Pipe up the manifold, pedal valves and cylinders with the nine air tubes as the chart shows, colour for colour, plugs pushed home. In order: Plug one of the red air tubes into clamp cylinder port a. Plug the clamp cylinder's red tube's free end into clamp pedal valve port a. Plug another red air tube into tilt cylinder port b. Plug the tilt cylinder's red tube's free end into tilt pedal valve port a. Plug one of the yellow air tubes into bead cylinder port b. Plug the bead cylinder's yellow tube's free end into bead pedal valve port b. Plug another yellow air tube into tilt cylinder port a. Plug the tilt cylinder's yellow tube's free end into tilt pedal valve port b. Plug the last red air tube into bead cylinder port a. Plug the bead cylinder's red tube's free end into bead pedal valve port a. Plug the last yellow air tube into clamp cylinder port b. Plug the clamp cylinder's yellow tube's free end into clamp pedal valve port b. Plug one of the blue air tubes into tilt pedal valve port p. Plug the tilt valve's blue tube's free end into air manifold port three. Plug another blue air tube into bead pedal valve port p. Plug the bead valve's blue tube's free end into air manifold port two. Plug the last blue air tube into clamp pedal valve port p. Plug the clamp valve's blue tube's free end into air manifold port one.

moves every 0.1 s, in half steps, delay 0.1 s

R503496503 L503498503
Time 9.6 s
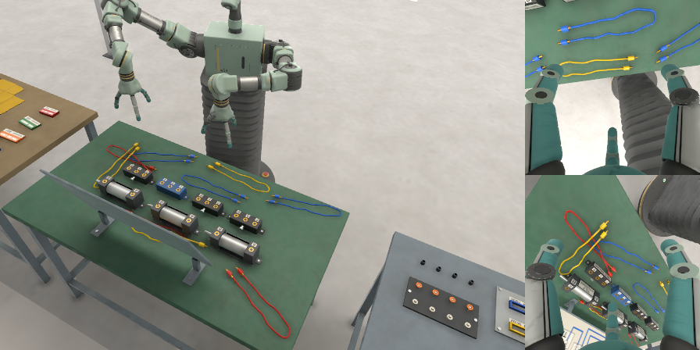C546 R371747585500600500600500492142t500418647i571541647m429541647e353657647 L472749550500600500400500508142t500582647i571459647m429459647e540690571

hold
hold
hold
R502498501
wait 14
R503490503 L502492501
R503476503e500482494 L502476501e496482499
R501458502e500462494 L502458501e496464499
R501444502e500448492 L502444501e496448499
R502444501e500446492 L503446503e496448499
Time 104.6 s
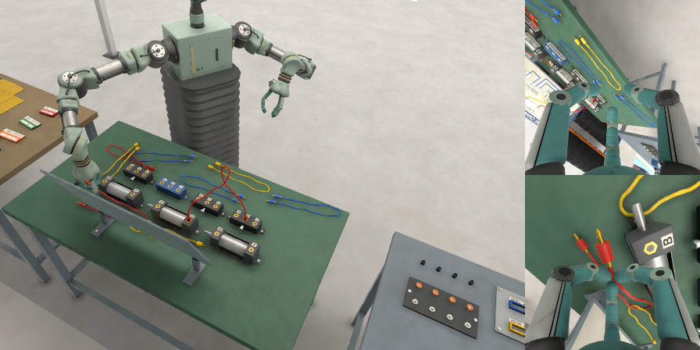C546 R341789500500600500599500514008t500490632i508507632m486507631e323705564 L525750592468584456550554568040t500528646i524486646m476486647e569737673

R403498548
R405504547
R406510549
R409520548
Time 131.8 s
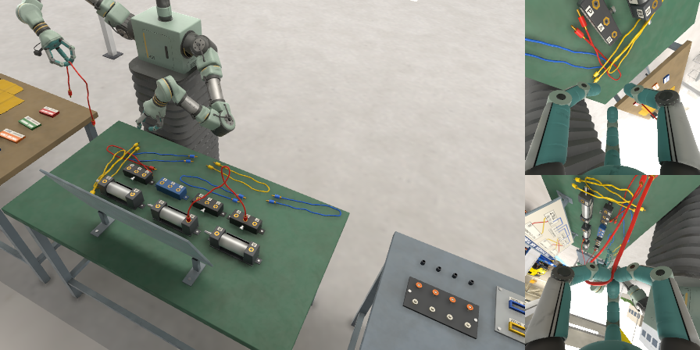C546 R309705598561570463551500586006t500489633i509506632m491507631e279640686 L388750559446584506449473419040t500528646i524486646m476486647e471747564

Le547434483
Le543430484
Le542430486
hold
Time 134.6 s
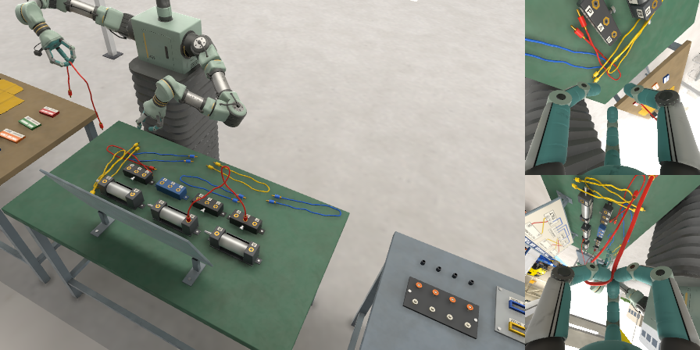C546 R309705598561571464551500586006t500489633i509506632m491507631e262670689 L388750559446584506449473419040t500528646i524486646m476486647e484729560

hold
hold
hold
hold
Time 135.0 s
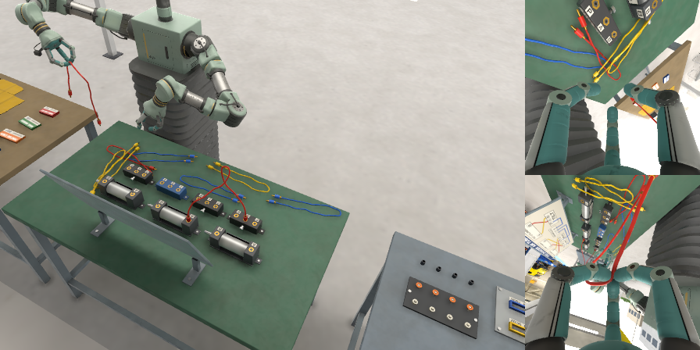C546 R309705598561571463551500586006t500489633i509506632m491507631e261674688 L388750559446584506449473419040t500528646i524486646m476486647e484729560

hold
hold
hold
R525500493e504484484 L528504503500500506500
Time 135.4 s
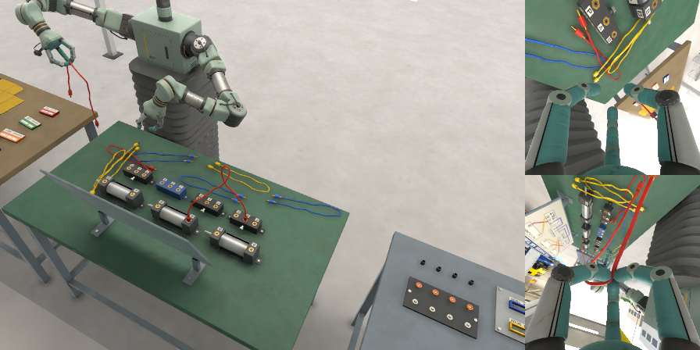C546 R309705598561570463551500586006t500489633i509506632m491507631e261674688 L388750559446584506449473419040t500528646i524486646m476486647e484729560

R550502480e512460470 L555510503501500512500
R584504466e519446449 L571512503502500514500
R612504455e524442429 L571512503502500514500
R630506445e528446407 L551508503
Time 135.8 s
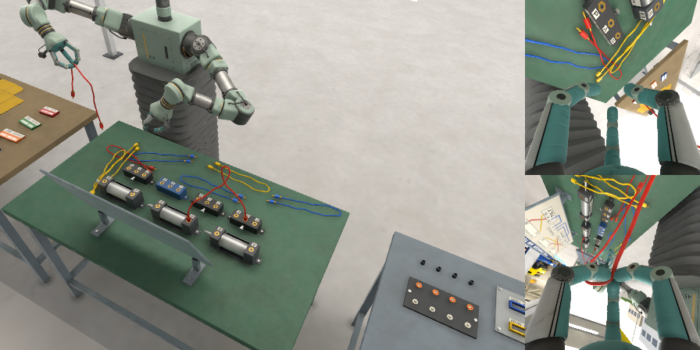C546 R315705595561570463551500586006t500489633i509506632m491507631e262670685 L394751559442582506450471418040t500528646i524486646m476486647e492731566

R641508440500502500500e537446392
R644510437e546446381
R643510440e558446378
R636508444e562450385
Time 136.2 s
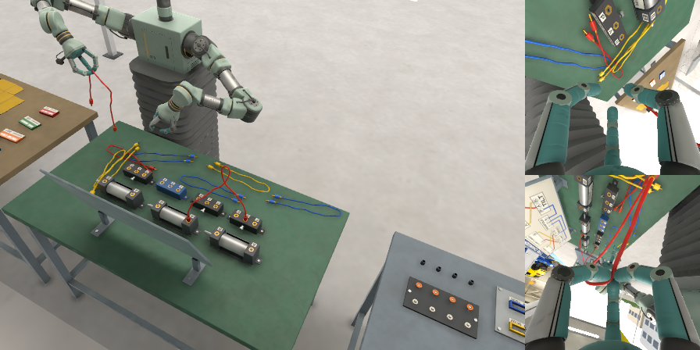C546 R339707584560571464552500586006t500489633i509506632m491507631e268661670 L400752559439579507451469418040t500528646i524486646m476486647e500731571

R623506451e564458395
R599504462e555470414
R573502471e538492434
R543500484e519504455
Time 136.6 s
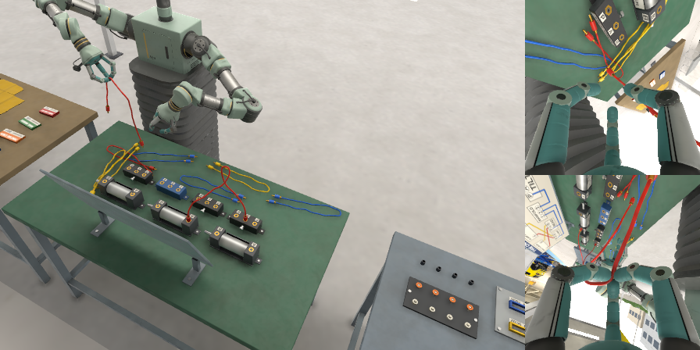C546 R358709577560571464552500586006t500489633i509506632m491507631e278653653 L400752559439579507451469418040t500528646i524486646m476486647e500731571

Re506510476
hold
hold
R501498504
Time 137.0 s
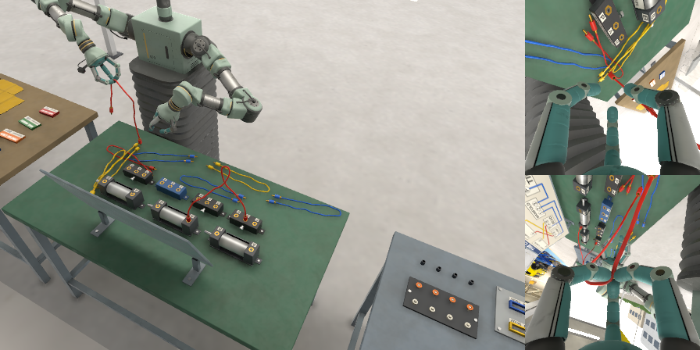C546 R361709575560571463552500585006t500489633i509506632m491507631e280653649 L400752559439579507451469418040t500528646i524486646m476486647e500730571

hold
hold
hold
hold
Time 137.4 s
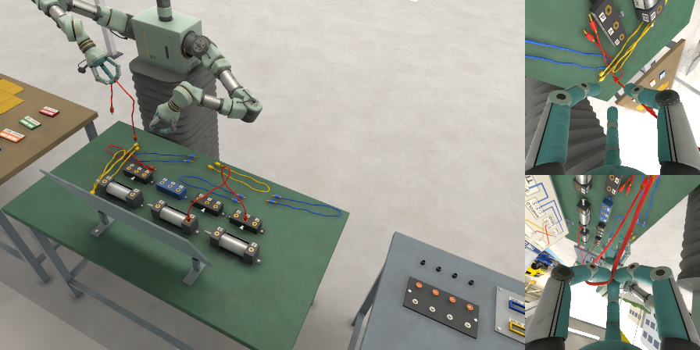C546 R362709575560571463552500585006t500489633i509506632m491507631e280653648 L400752559439579507451469418040t500528646i524486646m476486647e500730571

R497498505 L497498505
hold
hold
R499498504
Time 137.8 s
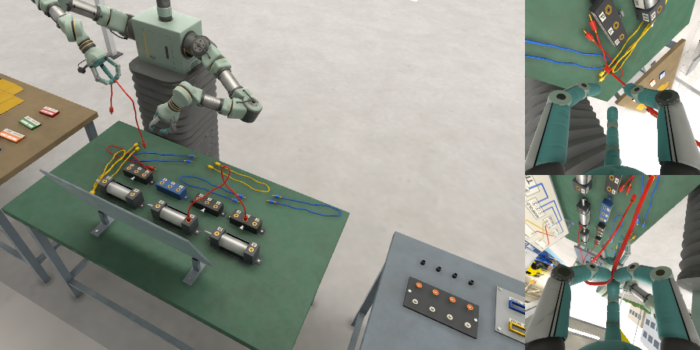C546 R361709575560571463552500585006t500489633i509506632m491507631e280653649 L400752559439579507451469418040t500528646i524486646m476486647e500731571

hold
hold
hold
hold
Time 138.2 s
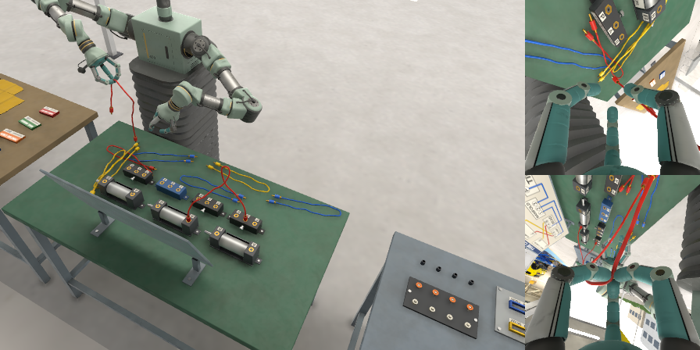C546 R361709575560571463552500585006t500489633i509506632m491507631e280653649 L400752560439579507451469418040t500528646i524486646m476486647e499731571

hold
hold
hold
hold
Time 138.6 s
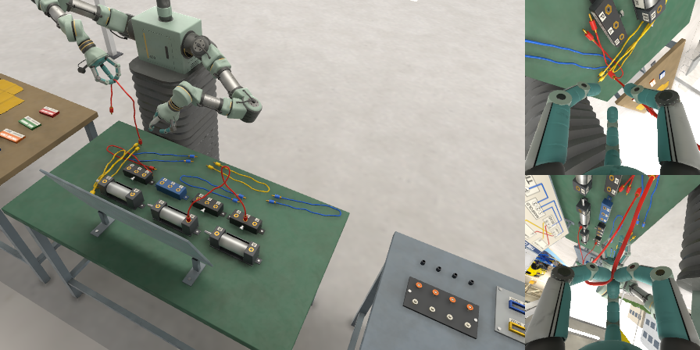C546 R361709575560571463552500585006t500489633i509506632m491507631e280653649 L400752560439579507451469418040t500528646i524486646m476486647e499731571

hold
hold
hold
hold
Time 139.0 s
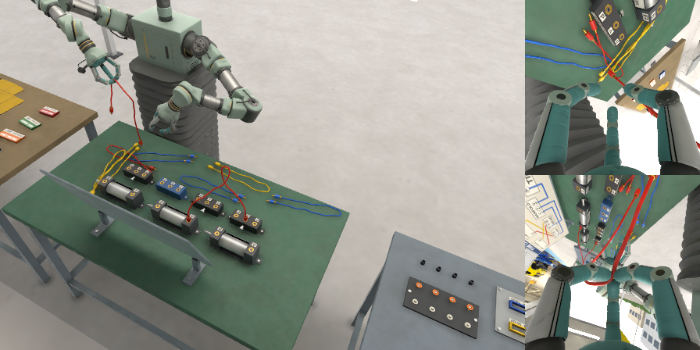C546 R361709575560571463552500585006t500489633i509506632m491507631e280653649 L400752560439579507451469418040t500528646i524486646m476486647e499731571

hold
hold
hold
hold
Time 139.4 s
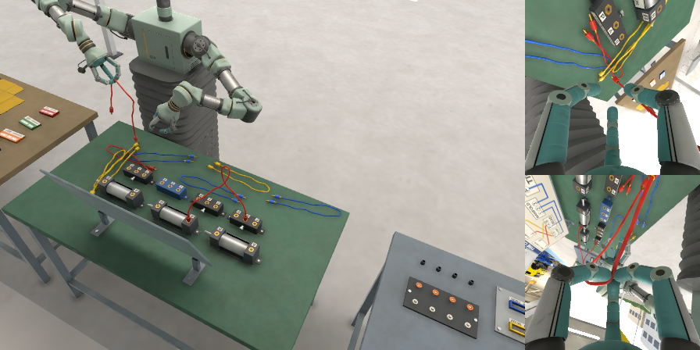C546 R361709575560571463552500585006t500489633i509506632m491507631e280653649 L400752560439579507451469418040t500528646i524486646m476486647e499731571

hold
hold
hold
hold
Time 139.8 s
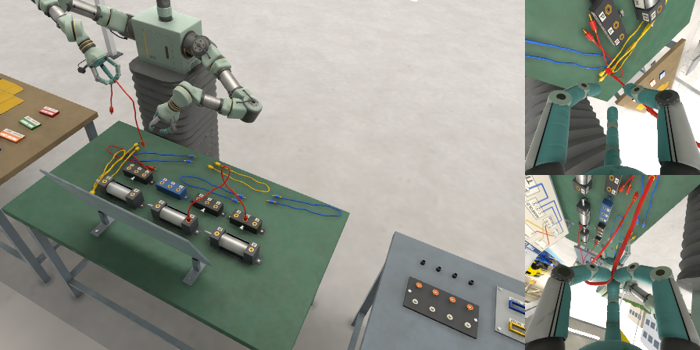C546 R361709575560571463552500585006t500489633i509506632m491507631e280653649 L400752560439579507451469418040t500528646i524486646m476486647e499731571

hold
hold
hold
hold
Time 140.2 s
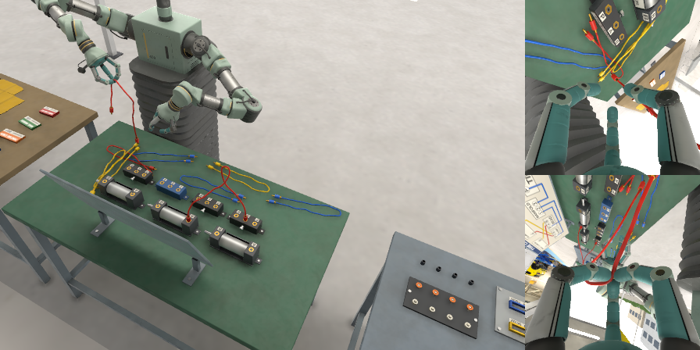C546 R361709575560571463552500585006t500489633i509506632m491507631e280653649 L400752560439579507451469418040t500528646i524486646m476486647e499731571

hold
hold
hold
hold
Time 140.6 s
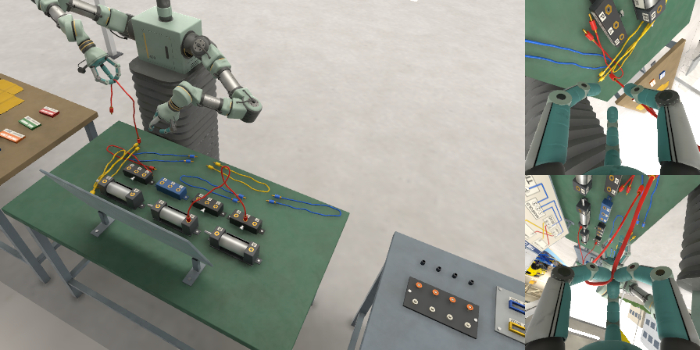C546 R361709575560571463552500585006t500489633i509506632m491507631e280653649 L400752560439579507451469418040t500528646i524486646m476486647e499731571

hold
hold
hold
hold
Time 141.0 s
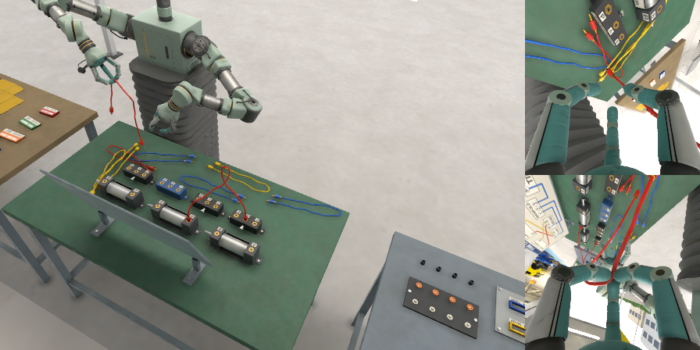C546 R361709575560571463552500585006t500489633i509506632m491507631e280653649 L400752560439579507451469418040t500528646i524486646m476486647e499731571

hold
hold
hold
hold
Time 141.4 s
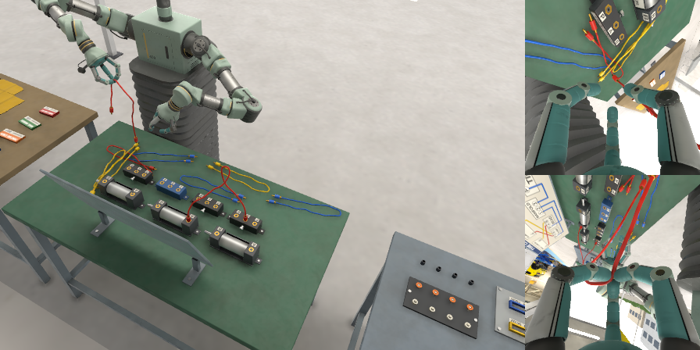C546 R361709575560571463552500585006t500489633i509506632m491507631e280653649 L400752560439579507451469418040t500528646i524486646m476486647e499731571

hold
hold
hold
hold
